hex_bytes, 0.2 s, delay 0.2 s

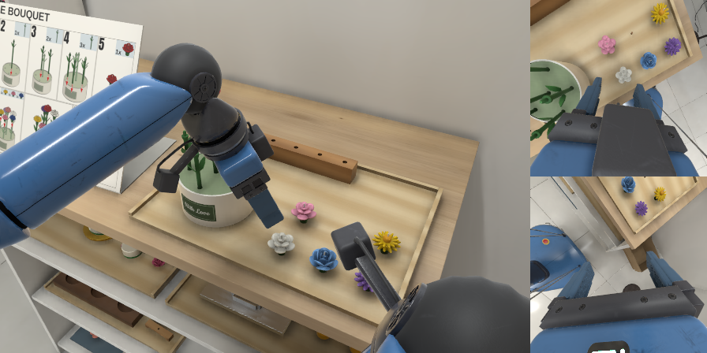R 110 391 215, 7 88 48, 79 -34 51, 94. L -6 423 474, 36 92 14, 36 0 -93, 59. Base. Camera 1375, 0 62 78, 100 1 0

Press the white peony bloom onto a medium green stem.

8008008008008008000007FA8178777D87EB8545E3800800800
